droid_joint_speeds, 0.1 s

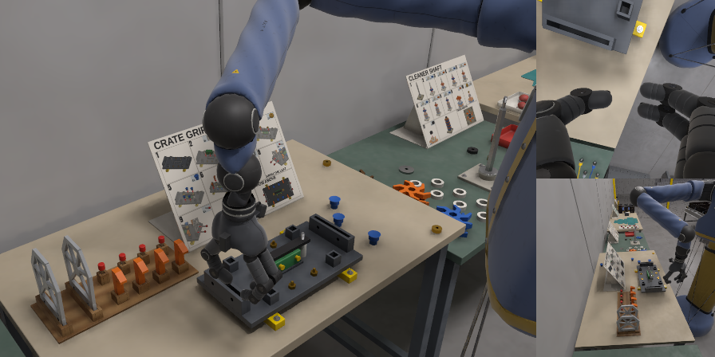R joints 92 17 -111 115 -72 -8 22, 596 23 170, 2 -2 -100, -96 27 -3, 34, tips 0 -29 158, 15 28 160, -15 27 160. Torso joints 918. Base. Camera 273 826 919, 27 -82 -50, -95 -32 1

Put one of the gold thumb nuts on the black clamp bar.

[0.21, 0.43, -0.05, 0.38, 0.00, 0.05, -0.08, 0.77, 0.000, 0.000, 0.000, 0.000, 0.000, 0.000, 0.000, 0.000, 0.000, -0.010, 0.000, 0.000, 0.00]
